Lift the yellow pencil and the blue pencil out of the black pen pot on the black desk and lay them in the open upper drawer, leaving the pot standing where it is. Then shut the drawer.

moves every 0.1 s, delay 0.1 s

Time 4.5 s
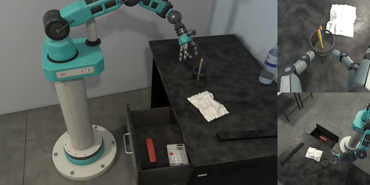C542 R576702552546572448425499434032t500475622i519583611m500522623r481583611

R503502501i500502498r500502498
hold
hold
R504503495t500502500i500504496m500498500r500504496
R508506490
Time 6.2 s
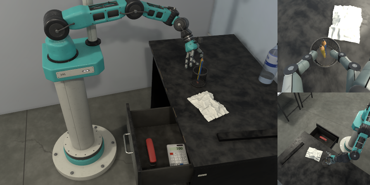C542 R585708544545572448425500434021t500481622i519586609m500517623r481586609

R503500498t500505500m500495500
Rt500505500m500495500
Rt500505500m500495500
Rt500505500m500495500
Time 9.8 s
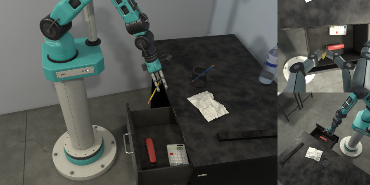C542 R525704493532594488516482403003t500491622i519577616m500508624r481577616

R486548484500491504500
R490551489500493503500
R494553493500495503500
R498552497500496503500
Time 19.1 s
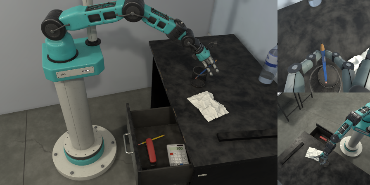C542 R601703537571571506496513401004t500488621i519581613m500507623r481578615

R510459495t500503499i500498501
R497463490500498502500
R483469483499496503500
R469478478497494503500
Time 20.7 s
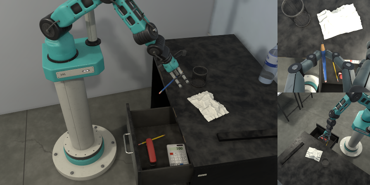C542 R548700502553583516525503403003t500489621i519578614m500507623r481578615

R466534479498494504500
R470538482498495503500
R473542485498496503500
R479545488498496503500
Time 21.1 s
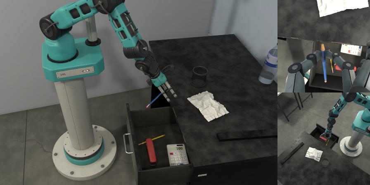C542 R533716494547586518533501406003t500489621i519578614m500507623r481578615

R484548490499497502500
R489551493499498502500
R494552496499498501500
R498552499499498501500
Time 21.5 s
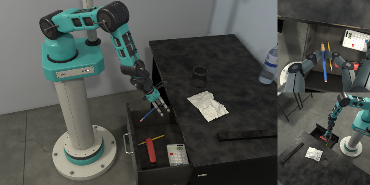C542 R527737490544588519538501407003t500489621i519578614m500507623r481578615

R499552500
R500551500499499501500
R500551500
R501550501499499500500
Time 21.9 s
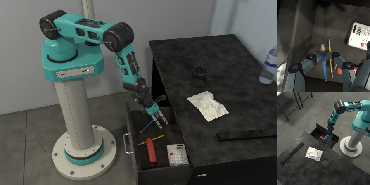C542 R527760490542589519540501408003t500489621i519578614m500507623r481578615

R502549501499499500500
R505544502
R508537504
R508533504500500500500
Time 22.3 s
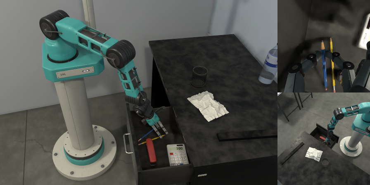C542 R528781490541589519541500409003t500489621i519578614m500507623r481578615

R506530503
R504525502
R503518501m500497499
R501510501
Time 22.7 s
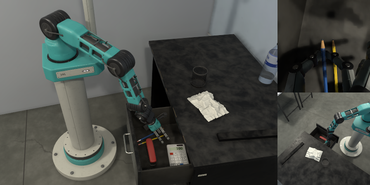C542 R531793492541589519541501409000t500491621i519578614m500505622r481578615

R500503500t500501501i500508494m500499501r500508493
Rt500503501m500499501
hold
Rt500499500m500505500r500504497
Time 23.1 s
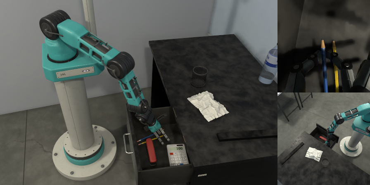C542 R531794492541589519541500409000t500491622i519585610m500504623r481581613

Rt500494500m500508500r500502498
R499499500t500491500m500511500r500502498
Rt500488500m500512500r500504497
R498498499m500510500
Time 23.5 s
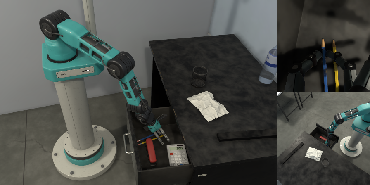C542 R531794492541589519541500409010t500487622i519586609m500512623r481583611

R496491498m500506500
R495483497
R492474496
R488466495
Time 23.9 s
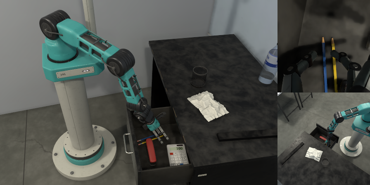C542 R529789491541589519541500409025t500480622i519586609m500519623r481586609

R488460495500501499500
R490457495501502497500
R492454497501503495500
R494450497501505494500
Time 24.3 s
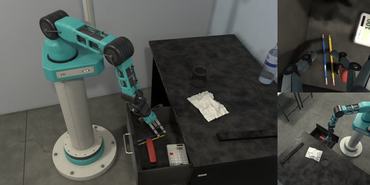C542 R524771488545587518539499408025t500479622i519586609m500519623r481586609

R493449497502506494500
R489451495502507493500
R479460488502508491500
R468470482502508490500
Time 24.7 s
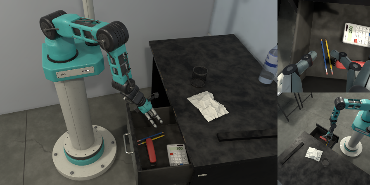C542 R520749486556582514529497404025t500479622i519586609m500519623r481586609

R460483477502508491500
R456495475502508491500
R454500474502508491500
R454501474502507491500
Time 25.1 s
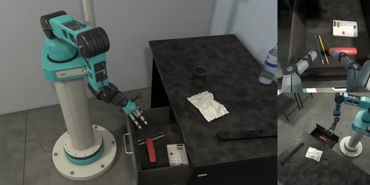C542 R502742476568573508516497401025t500479622i519586609m500519623r481586609

R455503474502507491500
R456506474502508491500
R465517479502508491500
R476529485502507492500
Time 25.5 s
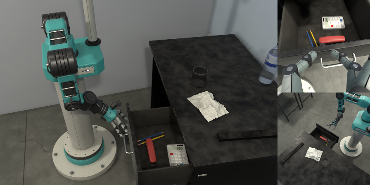C542 R483744465578563502504498400025t500479622i519586609m500519623r481586609

R491536492501505494500
R501536498501504495500
R505530501
R504521501500502498500
